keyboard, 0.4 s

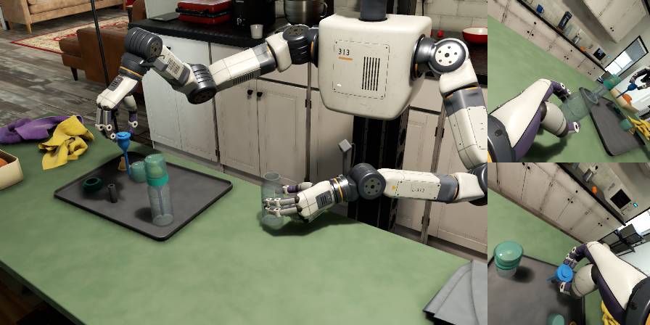R -326 474 1074, 0 100 -1, -74 -1 -67, 34, tips 15 21 124, 24 70 125, 6 69 125, -10 41 58, -22 41 52. L 43 617 972, -85 26 46, 47 0 88, 48, tips 15 -15 125, 24 -78 125, 6 -78 126, -10 -41 58, -22 -41 53. Base. Camera 686, -2 47 88, 100 5 0

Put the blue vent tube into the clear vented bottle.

R> d85 r22 s22 i1 q7 x15 thumb 0 3 -1 index 0 -2 0 ring -1 1 -1 L> x15 ring -1 -1 -2 little 0 -1 -2
